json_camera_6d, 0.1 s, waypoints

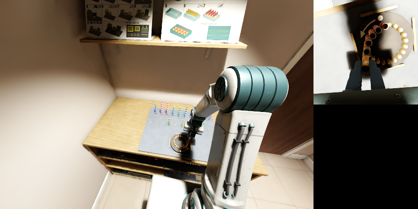R 228 217 714, 0 75 66, -95 -20 23, 12. Base. Camera 1550, 0 -75 -66
{"arm": {"position": [0.228, 0.217, 0.714], "rotation": [-0.312, 0.632, -0.709, -0.950, -0.205, 0.235], "gripper": 0.012}, "base": [0.000, 0.000, 0.000]}

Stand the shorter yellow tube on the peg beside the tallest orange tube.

{"arm": {"position": [0.224, 0.220, 0.716], "rotation": [-0.319, 0.633, -0.706, -0.948, -0.211, 0.239], "gripper": 0.010}, "base": [0.000, 0.000, 0.001]}
